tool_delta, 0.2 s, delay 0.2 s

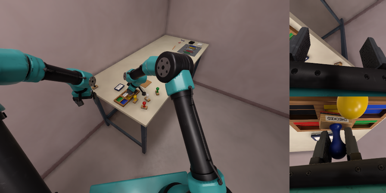R -121 626 669, -46 87 19, -36 1 -93, 26. L -357 530 468, 0 100 0, -99 0 -12, 94. Camera 703, 0 72 70, 100 0 0

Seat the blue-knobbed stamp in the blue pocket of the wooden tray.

R470566525487499479486 L500500500
